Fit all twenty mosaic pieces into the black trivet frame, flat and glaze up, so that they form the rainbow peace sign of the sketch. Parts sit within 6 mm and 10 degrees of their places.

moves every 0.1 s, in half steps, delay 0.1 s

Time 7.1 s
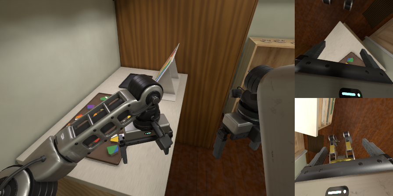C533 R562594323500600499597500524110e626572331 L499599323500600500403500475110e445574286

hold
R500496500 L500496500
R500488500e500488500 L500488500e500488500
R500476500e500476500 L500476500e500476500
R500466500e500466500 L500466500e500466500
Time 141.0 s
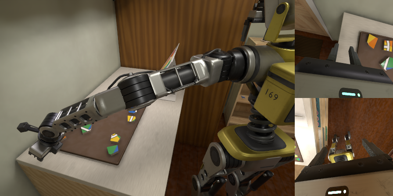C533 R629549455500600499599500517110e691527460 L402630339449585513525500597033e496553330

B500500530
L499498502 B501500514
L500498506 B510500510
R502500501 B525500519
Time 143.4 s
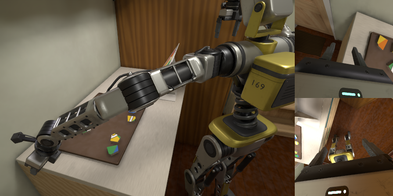C533 R606549476500600499593500536110e668527492 L401631345449585513525500597054e492551337

L479510623500526500500
L480508613500524500500
L481508600500522500500
L486508578500518500500
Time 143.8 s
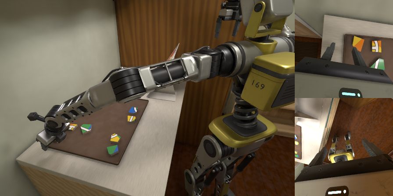C533 R606549476500600499593500536110e668527492 L396633371452585523543500590054e484553349

L490506555500512500500
L496504531500506500500
L498504513500504500500
hold
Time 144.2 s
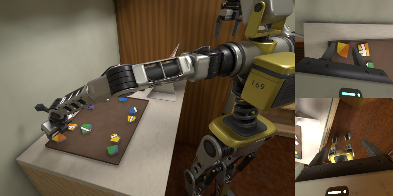C533 R606549476500600499593500536110e668527492 L395635382454585526550500586054e482554355

L500500500
hold
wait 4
L501502498
hold
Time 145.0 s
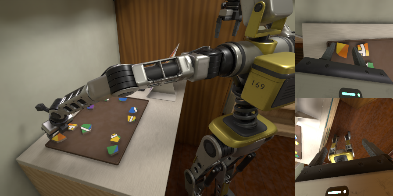C533 R606549476500600499593500536110e668527492 L395635382454585527551500586054e482554355

L501500498
hold
hold
L500508500
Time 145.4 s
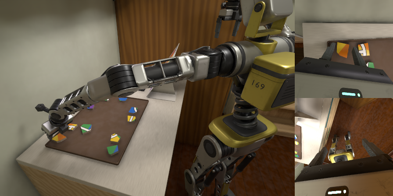C533 R606549476500600499593500536110e668527492 L395635382454585527551500586054e482554355

L501516498502498501500
L501520498
L500520500
L500516500
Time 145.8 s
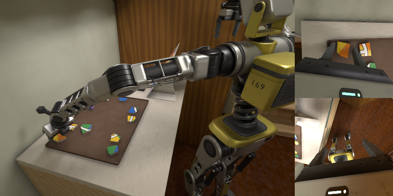C533 R606549476500600499593500536110e668527492 L395638382454584527550500587054e481554358

L499510497
hold
hold
hold
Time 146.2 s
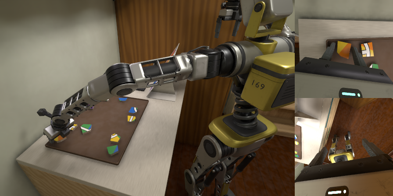C533 R606549476500600499593500536110e668527492 L395640381454584527550500587054e480555359

L502500501500500500479
hold
L500500500
hold
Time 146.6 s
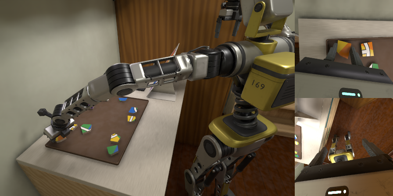C533 R606549476500600499593500536110e668527492 L395640381454584527550500587040e481555359

L497492501
L499478502500500500490
L499462502
Re500502500 L499450502e512484468
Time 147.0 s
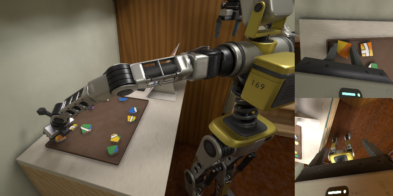C533 R606549476500600499593500536110e668527492 L395637382454585527550500587039e482554355

L500458500
L501478498
L499494502
hold
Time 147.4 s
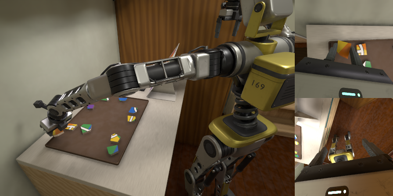C533 R606548476500600499593500536110e668527492 L395630382454585527550500587039e483552352

hold
L502500501
L506500505
L518500518
L530500530
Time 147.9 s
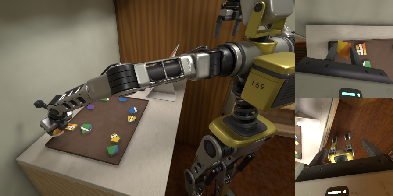C533 R606549476500600499593500536110e668527492 L396630383454585527550500587039e484551351

L543500544
L554498554
L558498558
L556498557
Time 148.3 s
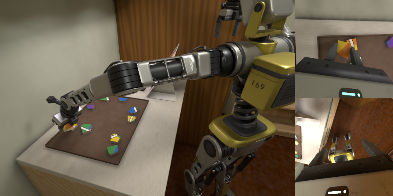C533 R606549476500600499593500536110e668527492 L406630393454585527550500587039e486547347

L546500547e504496493
L534500535
L521500521
L511500510
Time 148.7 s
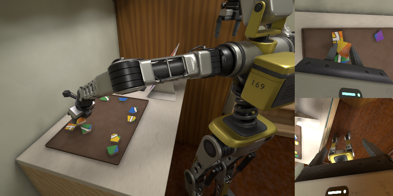C533 R606548476500600499593500536110e668527492 L415630402454585527550500587039e486546346

hold
hold
hold
B499500497
B497500489
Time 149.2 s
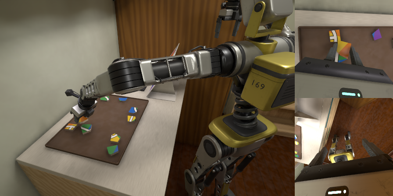C533 R606549476500600499593500536110e669527491 L416630403454585527550500587039e486546346

L500500500 B495500477
L501500503 B493500465
B491500455
R502500501 L501500503 B489501446
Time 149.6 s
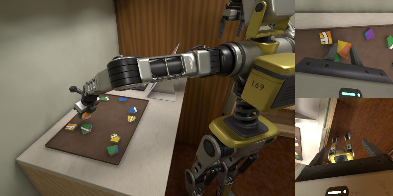C533 R614549474500600499596500528110e679527482 L419630417456585531557500582039e483546356

R503500499 B487501437
B486501431
L501498502 B485501427
B485501425
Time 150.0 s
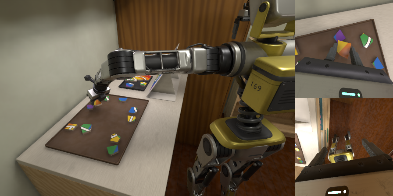C533 R632549465500600499600500508110e699527459 L429630448463585539572500569039e480546377

B485501425
B485501427
B486501430
B487501436
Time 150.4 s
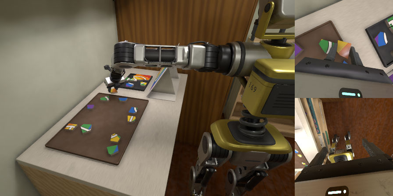C533 R650549451499600499599500485110e713527430 L449630481473585546586500551039e482546400

B488501443
L498500498 B490500451
B493500461
B495500473
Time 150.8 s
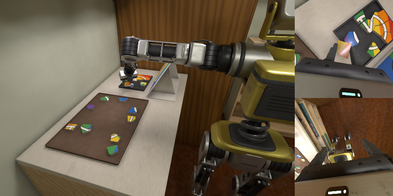C533 R661549438499600500595500469110e720527409 L468630502481585550593500536039e486546414

R499500502 L498502499 B497500485
L497502497 B501500497
B510500512
B524501527
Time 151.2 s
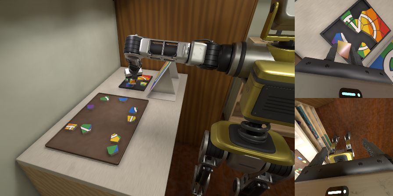C533 R663548435499600500594500465110e720527409 L472630506483585551595500532039e487546417

R500502506 L499502502 B538502541
L498502502 B548502553
B555503561
B559503565
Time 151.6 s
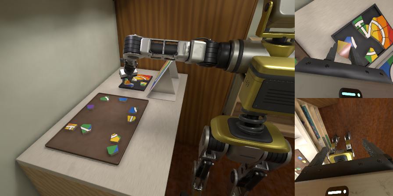C533 R658549460500600500598500479110e718527445 L459630502476585548589500545039e487546416

B559503565
R498500502 L500502500 B556503562
B549503554
B538502543
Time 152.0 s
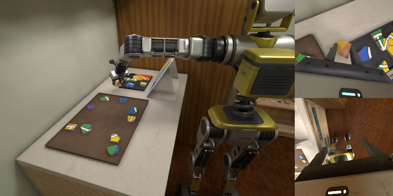C533 R646549494500600499600500498110e708527489 L443630496467585542579500562039e487546417

L500498500 B525501530
R503498494 B512501514
L502496500
L502498500
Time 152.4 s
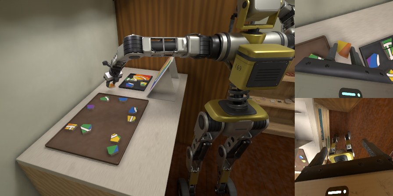C533 R640549505500600499600500506110e704527501 L436630492464585539574500568039e486546417

R502500498
hold
hold
hold
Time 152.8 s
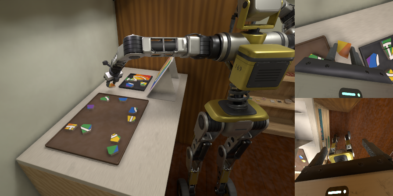C533 R640549504500600499600500506110e704527500 L437630492464585540574500567039e486546417

L502500502
L505500509500498500500
L511500522500494500500
L517500535500490500500
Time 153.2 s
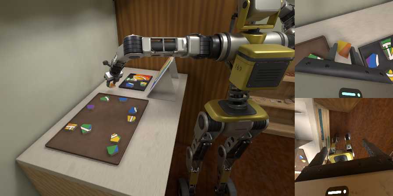C533 R640549504500600499600500506110e704527501 L438630494464585539573500568039e486547418

L526500557500484500500
L537502577500478500500
L543504592500476502500
L546506598500474502500
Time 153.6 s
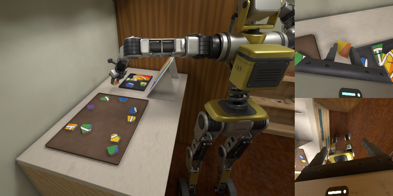C533 R640549504500600499600500506110e704527501 L445631508459585534563500577039e485552430

L547506600500472500500
L549508601500472500500
L549510601500472500500
L550508599500472500500e539530613
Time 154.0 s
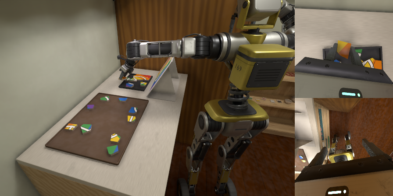C533 R640549504500600499600500506110e704527501 L455633530453585524545500589039e489561453

L546508592502474500500e548522609
L540506581502478502500
L531508561500484502500
L522506544500488500500
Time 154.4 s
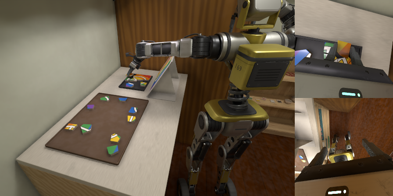C533 R640549505500600499600500506110e704527501 L465635549449585515528500596039e500566474

L512504526500492500500
L506502513
hold
hold
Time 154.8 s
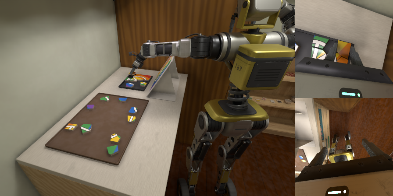C533 R640549504500600499600500506110e704527501 L468635554448585512523500597039e504567479

hold
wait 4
L504502503
L505504507
L505508507
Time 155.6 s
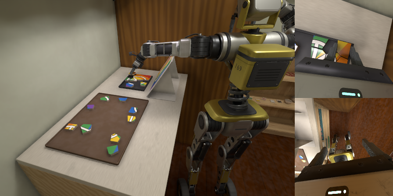C533 R640549504500600499600500506110e704527501 L468636555448585512523500597039e505568480

L503510505502498500500
L502508502
L500504500500500500500
hold
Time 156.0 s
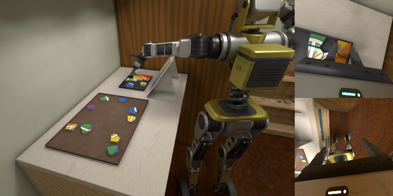C533 R640549504500600499600500506110e704527501 L468637556448584512523500597039e506568481

hold
L500508498
L498516498
hold
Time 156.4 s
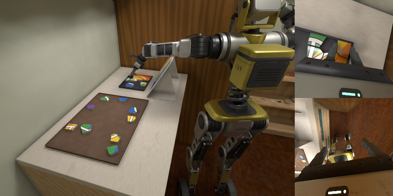C533 R640549504500600499600500506110e704527501 L468639555448585512523500597039e506569481

L500502500
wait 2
L500502500500500498515
L500502500500500498506
hold
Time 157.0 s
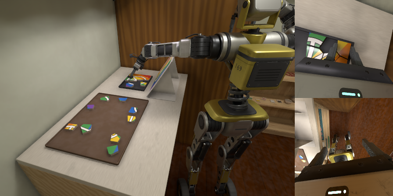C533 R640549504500600499600500506110e704527501 L468639555449585512523499597051e506569481

hold
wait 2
L500494500498500500500
L499486496498500500503
L496476485498498498500
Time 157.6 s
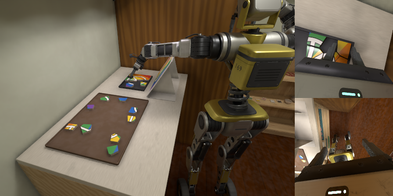C533 R640549505500600499600500506110e704527501 L468639555449585512523500597045e506569480

L490472470499496496504
L484476447499492494500
L477486424499488492504
L471494400500486490500
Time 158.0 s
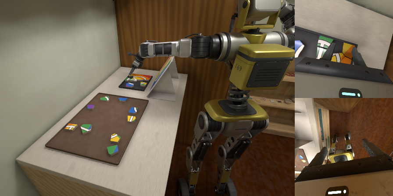C533 R640549505500600499600500506110e704527501 L466633546451587509518500598056e497565470

L465498383498482490504
L463502375498482488500
L463502373498482488504
L463502371500480488500
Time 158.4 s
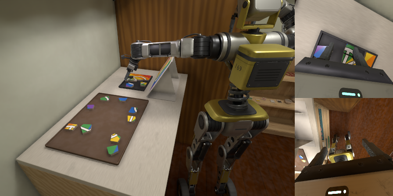C533 R640549504500600499600500506110e704527501 L458633520458591503506500600064e487559448

L465502373500480486504
L465502373500480484500
L463502373500482484504
L463500373500482486500e504462420
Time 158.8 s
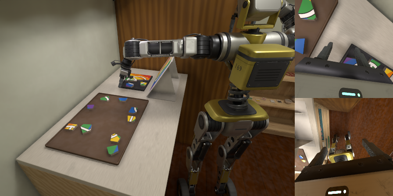C533 R640549504500600499600500506110e704527501 L450633492468595498491499600072e485550428

L465500373500482486503e509470427
L467502373502480486500
L465502373504480486500
L465500373502482486500
